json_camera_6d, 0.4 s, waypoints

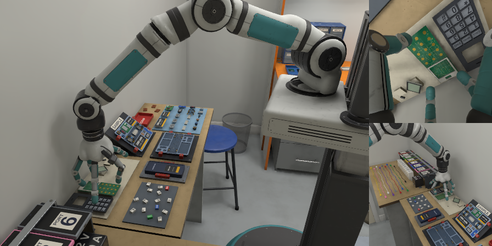R -261 170 909, 1 88 48, -98 -9 18, 95, tips 0 -55 147, 113 -37 129, 32 45 146, -33 45 146, -112 -37 129. Base. Camera 637, 0 -88 -47
{"arm": {"position": [-0.261, 0.170, 0.909], "rotation": [-0.198, 0.468, -0.862, -0.980, -0.087, 0.178], "gripper": 0.095, "thumb": [0.000, -0.055, 0.147], "index": [0.113, -0.037, 0.129], "middle": [0.032, 0.045, 0.146], "ring": [-0.033, 0.045, 0.146], "little": [-0.112, -0.037, 0.129]}, "base": [0.000, 0.000, 0.000]}

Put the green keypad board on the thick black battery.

{"arm": {"position": [-0.261, 0.198, 0.924], "rotation": [-0.197, 0.466, -0.863, -0.980, -0.091, 0.175], "gripper": 0.095, "thumb": [0.000, -0.055, 0.147], "index": [0.113, -0.037, 0.129], "middle": [0.032, 0.045, 0.146], "ring": [-0.033, 0.045, 0.146], "little": [-0.112, -0.036, 0.129]}, "base": [0.000, 0.000, 0.000]}
